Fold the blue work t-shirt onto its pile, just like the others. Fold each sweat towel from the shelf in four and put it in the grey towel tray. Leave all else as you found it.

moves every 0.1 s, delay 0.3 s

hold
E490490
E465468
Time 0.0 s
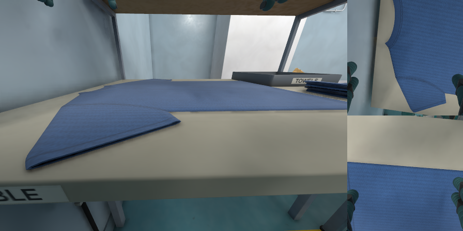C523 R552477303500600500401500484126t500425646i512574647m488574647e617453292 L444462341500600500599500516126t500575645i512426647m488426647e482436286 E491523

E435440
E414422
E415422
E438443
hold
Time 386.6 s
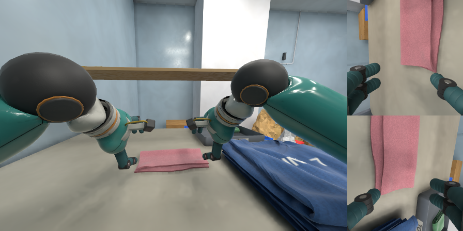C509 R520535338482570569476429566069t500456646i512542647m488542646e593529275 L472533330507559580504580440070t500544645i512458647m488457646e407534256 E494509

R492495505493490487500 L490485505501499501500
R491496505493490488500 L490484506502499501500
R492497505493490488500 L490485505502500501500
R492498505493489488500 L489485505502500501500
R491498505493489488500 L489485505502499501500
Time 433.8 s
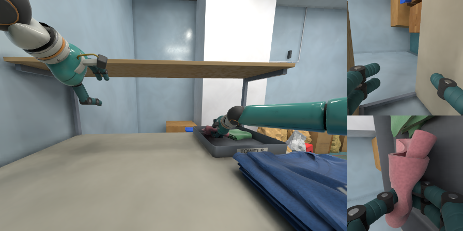C509 R553547406495551586503586449005t500487645i512510646m488510646e592506291 L441495343498541591503591459070t500544645i512457647m488457646e389516262 E494509

R500501498499500500500
hold
hold
hold
hold
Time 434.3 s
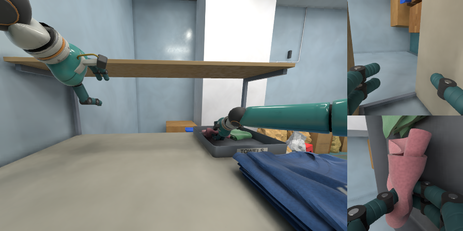C509 R553549405495553585503585447005t500487645i512510646m488510646e593507290 L441495343498541591503591459070t500544645i512457647m488457646e389516262 E494509

Rt500507496i500496497m500498498
Rt500493499i500509500m500510500
Rt500484501i500518501m500518501
Rt500482501i500518501m500518501
hold
Rt500495500i500505500m500505500
Rm500501500
Rt500501500
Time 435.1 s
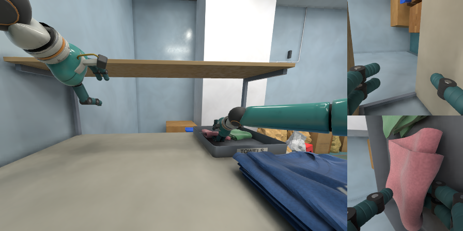C509 R553549405495553585503585448042t500469645i512529647m488529647e593506290 L441495343498541591503591459070t500544645i512457647m488457646e389516262 E494509

R500500501
R500499501
R500498502
R500496502
R499495503
R500495503
R500496503
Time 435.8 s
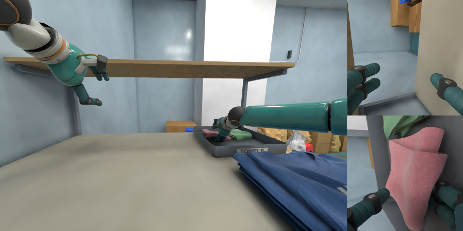C509 R554548405495553585503585447042t500470645i512529647m488529646e593506291 L441495343498541591503591459070t500544645i512457647m488457646e389516262 E494509

R500496502
R499496502
hold
R500499498
R500500494
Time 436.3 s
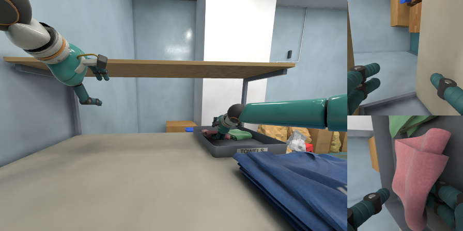C509 R553546407495553585503585447042t500470645i512529647m488529646e592504292 L441495343498541591503591459070t500544645i512457647m488457646e390516262 E494509

R501500491
R502500488
R502499486i500499500
R501499485
R501497484
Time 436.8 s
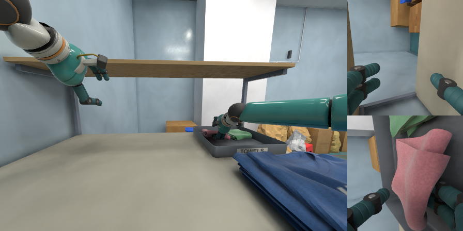C509 R553545404495553585503585447042t500470645i512529647m488529647e595505290 L441495343498541591503591459070t500544645i512457647m488457646e389516262 E494509

R500495484
R501491485
R501486487
R502480490
R503476492
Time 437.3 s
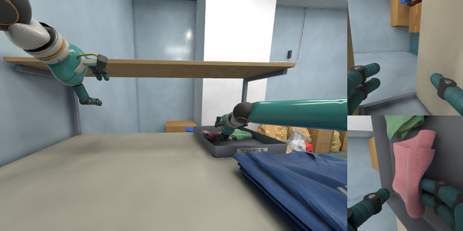C509 R554544395495553585503585447042t500470645i512529647m488529647e602505285 L441495343498541591503591459070t500544645i512457647m488457646e389516262 E494509

R504473495
R505473498e507489499
R505475500
R504480500
R503487500
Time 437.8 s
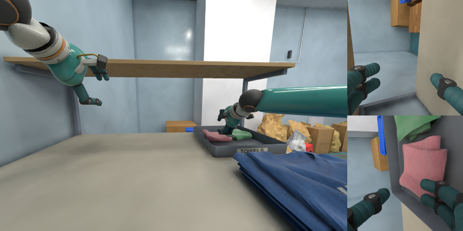C509 R556531391495553585503585448042t500470645i512529647m488529647e608498284 L441495343498541591503591459070t500544645i512457647m488457646e389516262 E494509

R501496500
hold
hold
hold
R500502499
